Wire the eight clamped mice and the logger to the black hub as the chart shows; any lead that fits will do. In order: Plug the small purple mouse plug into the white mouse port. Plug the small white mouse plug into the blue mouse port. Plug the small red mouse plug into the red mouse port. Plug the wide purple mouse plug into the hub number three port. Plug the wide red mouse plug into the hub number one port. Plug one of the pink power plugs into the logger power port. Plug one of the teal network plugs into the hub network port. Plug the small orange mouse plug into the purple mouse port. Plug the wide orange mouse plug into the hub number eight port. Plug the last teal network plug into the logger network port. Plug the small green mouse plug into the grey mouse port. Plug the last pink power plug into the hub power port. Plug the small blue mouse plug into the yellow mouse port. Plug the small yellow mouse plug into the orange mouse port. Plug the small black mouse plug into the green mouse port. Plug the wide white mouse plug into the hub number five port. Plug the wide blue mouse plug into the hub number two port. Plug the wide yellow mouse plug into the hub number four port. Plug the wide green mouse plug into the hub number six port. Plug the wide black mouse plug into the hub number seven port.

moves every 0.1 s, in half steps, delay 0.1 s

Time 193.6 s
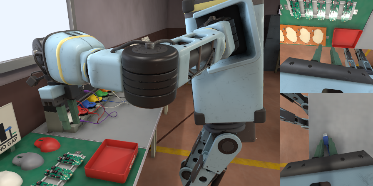C521 R515630544499591458400500504015e584557594 L448573377514599494540500592028e502523335

R461428483500522500500e482484509
R433430463500540498500
R409444451500552498500
R398458447500560500500
R394464446500562500500
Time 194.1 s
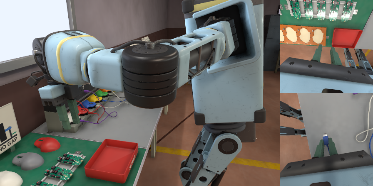C521 R499614536487591460406501534015e573560591 L448573377514599494540500592028e502523335

R396464446500562500500
R396464446500562500500
R396466446500564502500
R396466446500564500500
R397464443500564500500
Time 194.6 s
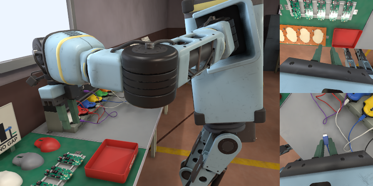C521 R471604522467591474440501580015e550570574 L448573377514599494540500592028e502523335

R397464443500562500500
R398466445500562500500
R396466446502562500500
R398468447502560500500
R403474452502554501500
